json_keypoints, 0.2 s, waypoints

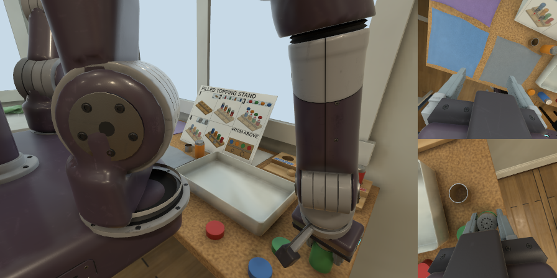R 348 -361 45, 49 -4 -87, -9 -100 0, 41. L 361 432 246, 8 2 -100, 18 -98 0, 94. Base. Camera -31 -401 393, 67 65 -37, 70 -71 2
{"right": {"points": [290.1, -356.6, 150.1, 351.1, -330.8, 45.4, 345.6, -391.8, 45.1]}, "left": {"points": [350.9, 430.0, 365.6, 371.0, 376.0, 245.9, 350.8, 488.2, 246.2]}, "base": [0.0, 0.0, 0.000]}

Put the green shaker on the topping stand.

{"right": {"points": [292.1, -356.6, 171.8, 353.6, -334.1, 67.6, 348.7, -388.6, 67.3]}, "base": [0.2, 0.0, -0.001]}
